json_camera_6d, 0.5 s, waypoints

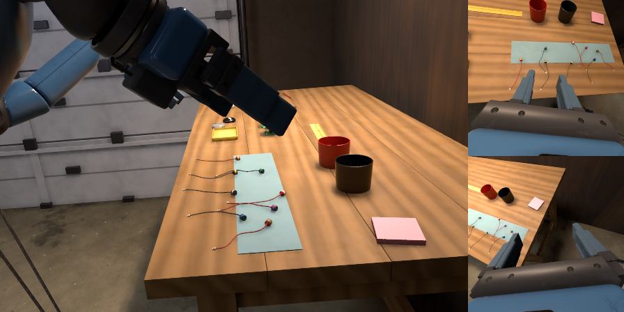R 13 -48 391, 71 43 56, 50 25 -83, 94. L -145 -139 965, 76 65 9, -18 34 -92, 42. Camera 377, -8 -94 -33
{"right": {"position": [0.013, -0.048, 0.391], "rotation": [0.497, -0.867, 0.041, 0.501, 0.248, -0.829], "gripper": 0.094}, "left": {"position": [-0.145, -0.139, 0.965], "rotation": [0.626, -0.684, -0.375, -0.184, 0.338, -0.923], "gripper": 0.042}}

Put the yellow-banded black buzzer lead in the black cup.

{"right": {"position": [0.014, -0.050, 0.390], "rotation": [0.497, -0.867, 0.035, 0.494, 0.250, -0.832], "gripper": 0.094}, "left": {"position": [-0.145, -0.138, 0.965], "rotation": [0.626, -0.684, -0.375, -0.184, 0.338, -0.923], "gripper": 0.039}}
